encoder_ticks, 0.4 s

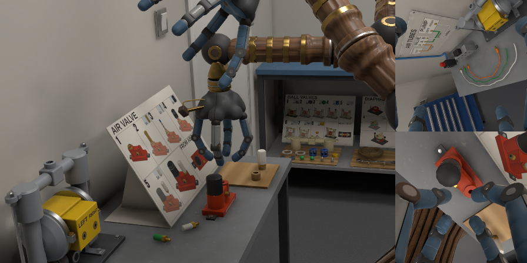R joints -82 69 89 91 -68 -91 94, 596 150 145, 1 0 -100, -21 -98 0, 47, tips 0 -34 178, 35 -1 178, -1 33 178, -33 -2 178. L joints 72 62 -57 138 38 -108 109, 646 462 506, 74 28 -61, 2 -92 -40, 195, tips 0 110 179, 110 0 179, 0 -110 179, -110 0 179. Torso joints 377. Camera 549 1585 705, 7 -94 -32, -100 -5 -7
1110,2830,3058,3088,1271,1011,3115,47,0,-34,178,35,-1,178,-1,33,178,-33,-2,178,2864,2752,1400,3614,2481,821,3290,195,0,110,179,110,0,179,0,-110,179,-110,0,179,377

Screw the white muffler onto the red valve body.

1076,2767,3044,3210,1322,941,2618,48,0,-34,179,35,0,179,0,34,179,-34,-1,179,2863,2753,1402,3613,2482,821,3290,195,0,110,179,110,0,179,0,-110,179,-110,0,179,376
